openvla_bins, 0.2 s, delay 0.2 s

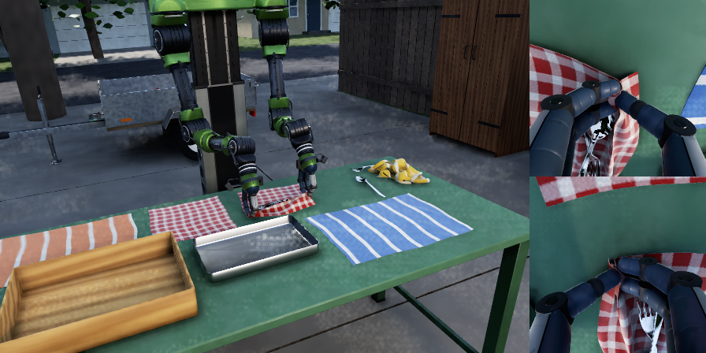R -45 129 1407, 5 92 40, -34 -36 87, 0, tips 0 -6 140, 12 9 143, -12 8 143. L 162 59 1473, 7 94 34, 38 29 -88, 0, tips 0 5 142, 12 -6 145, -12 -7 145. Base. Camera 673, -5 -92 -39

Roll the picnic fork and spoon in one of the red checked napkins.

128 128 128 128 128 128 49 128 125 129 128 130 129 128 130 129 128 128 128 128 128 128 0 128 128 128 128 128 128 128 128 128 128 128 128
